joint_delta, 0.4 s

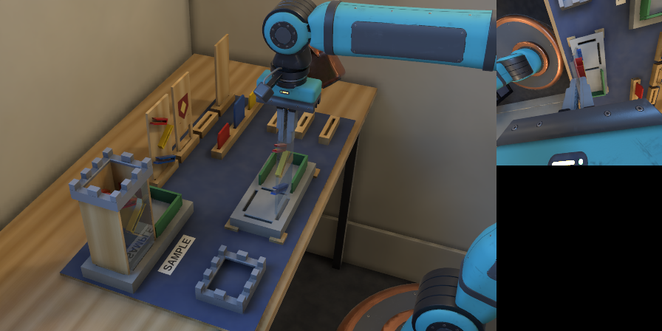R joints -3 -21 116 0 85 90, 438 17 224, 0 0 -100, 100 4 0, 5. Camera 120 890 842, 33 -73 -60, -91 -42 0

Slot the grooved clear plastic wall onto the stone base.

R499500513500487501495
